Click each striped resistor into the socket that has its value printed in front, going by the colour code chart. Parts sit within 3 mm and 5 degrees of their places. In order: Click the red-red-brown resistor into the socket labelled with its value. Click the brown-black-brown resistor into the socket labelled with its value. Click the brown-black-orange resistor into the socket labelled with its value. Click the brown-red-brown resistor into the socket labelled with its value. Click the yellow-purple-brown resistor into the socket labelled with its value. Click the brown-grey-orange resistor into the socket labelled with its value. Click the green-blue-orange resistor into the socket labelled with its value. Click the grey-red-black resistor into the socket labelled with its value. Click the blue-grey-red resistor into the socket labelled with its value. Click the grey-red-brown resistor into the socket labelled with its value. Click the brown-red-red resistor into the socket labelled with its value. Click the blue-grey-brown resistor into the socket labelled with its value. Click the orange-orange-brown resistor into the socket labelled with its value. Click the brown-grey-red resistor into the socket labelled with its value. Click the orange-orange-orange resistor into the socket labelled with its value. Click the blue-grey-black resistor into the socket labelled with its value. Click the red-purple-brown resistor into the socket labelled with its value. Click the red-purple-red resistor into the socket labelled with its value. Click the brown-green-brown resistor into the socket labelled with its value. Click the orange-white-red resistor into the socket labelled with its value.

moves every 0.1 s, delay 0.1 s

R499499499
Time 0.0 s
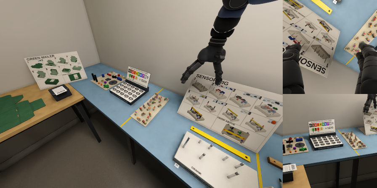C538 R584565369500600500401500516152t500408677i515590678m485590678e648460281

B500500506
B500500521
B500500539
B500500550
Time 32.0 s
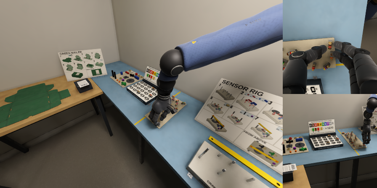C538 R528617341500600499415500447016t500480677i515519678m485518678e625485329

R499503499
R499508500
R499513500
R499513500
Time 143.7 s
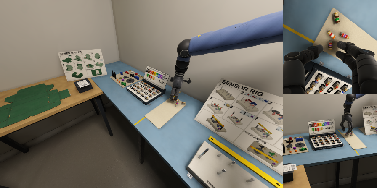C538 R565618398500600499464499407035t500470677i515528678m485528678e635490324

hold
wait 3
R498498500
hold
hold
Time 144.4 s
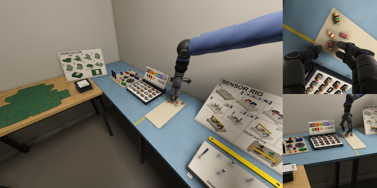C538 R565617398501600499464499407035t500470677i515528678m485528678e634490325

hold
R499504499t500505500i500495500m500495500
R499509498501500501500
R499513498t500505500i500495500m500495500
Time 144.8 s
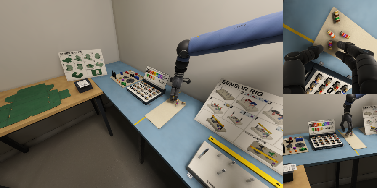C538 R565619398501600499464499407031t500472677i515526678m485526678e635490325

R499513499t500505500i500495500m500495500
R499510499t500505500i500495500m500495500
R499506499t500505500i500495500m500495500
Rt500505500i500495500m500495500
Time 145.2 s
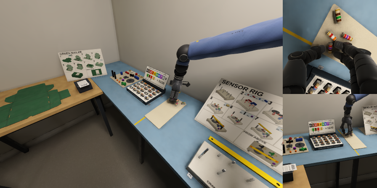C538 R565624398500600500464500407019t500479677i515520678m485520678e636494326

Rt500505500i500495500m500495500
Rt500505500i500495500m500495500
Rt500505500i500495500m500495500
Rt500501500i500495500m500495500
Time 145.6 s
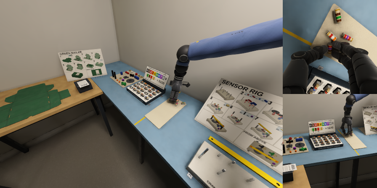C538 R565625398500600500464500407008t500484677i515514678m485515678e636494326

Rt500505497i500496498m500496498
R499494499t500514493i500490495m500490495
R498488499t500523488i500484492m500485492
R497479500500502500500t500523488i500483492m500483492
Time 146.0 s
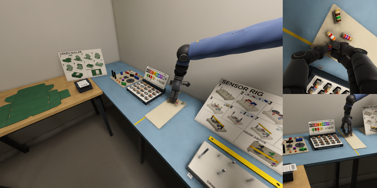C538 R565623398500600500464500407005t500485676i515513678m485513678e636494326

R493474501499505500500
R480475505499513500500t500522489e484491506
R466479510498520500500
R453487514498525500500
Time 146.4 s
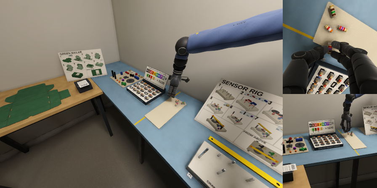C538 R559613400499600499452499412004t500486675i515513678m485512677e633490326

R445494516499527501500
R440499516499521501500e459510529
R439499517499512501500e453506528
R440498517500505500500
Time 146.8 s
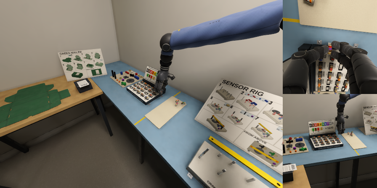C538 R533611407497600497425496434004t500486675i515513678m485512677e613492339

R445499515
R454504512
R467509509
R482509505
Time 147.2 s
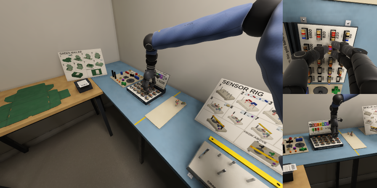C538 R515613413498600497424496435004t500486675i515513678m485512677e599494346

R493507502
R498504499
hold
hold
